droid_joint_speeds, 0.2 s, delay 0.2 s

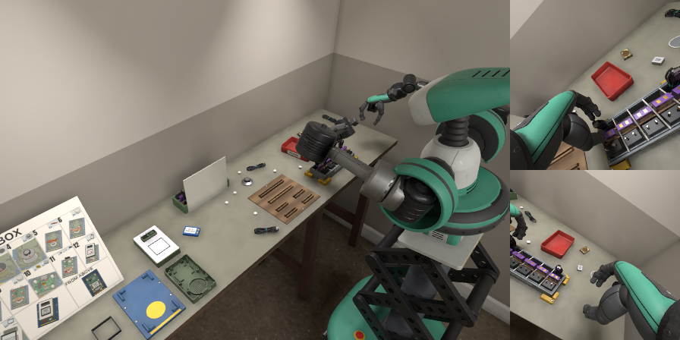R joints -15 78 34 125 76 -65 30, 462 -333 173, 2 16 -99, 100 4 3, 43, tips 15 18 124, 24 76 125, 6 76 125, -10 40 66, -21 39 60. L joints 115 14 -114 100 62 -66 97, 519 -52 90, 1 -1 -100, -100 1 -1, 26, tips 15 -26 125, 23 -67 126, 6 -68 126, -10 -40 63, -22 -39 56. Torso joints 218. Base. Camera -127 985 964, 55 -56 -62, -72 -70 0

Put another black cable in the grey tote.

[0.00, 0.00, 0.00, 0.00, 0.00, 0.00, 0.00, 0.55, 0.000, 0.000, 0.000, 0.000, 0.000, 0.000, 0.000, 0.000, 0.000, 0.000, 0.000, 0.000, 0.000, 0.000, 0.000, 0.13, 0.07, 0.16, 0.04, 0.18, -0.12, -0.16, 0.72, 0.000, 0.000, 0.000, 0.000, 0.000, 0.000, 0.000, 0.000, 0.000, 0.000, 0.000, 0.007, 0.004, 0.000, 0.008, 0.000, 0.000, 0.000, 0.00]
